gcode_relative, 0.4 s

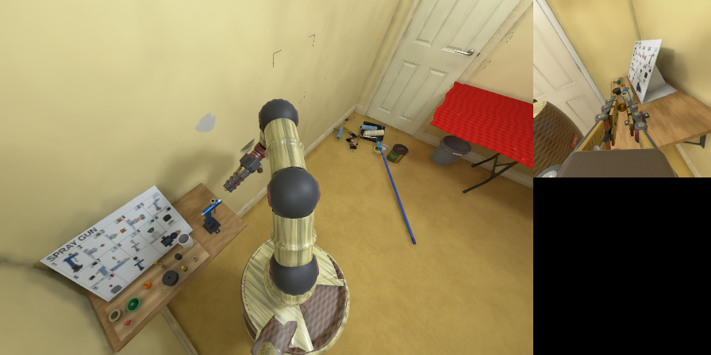R 473 -158 214, 7 96 -28, 93 -16 -32, 16. Base. Camera 23 127 957, 37 -47 -80, -78 -62 0

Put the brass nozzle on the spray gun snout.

G91 G1 X7.5 Y-8.3 Z-57.2 A12.5 B-14.4 C0.6 S6.4
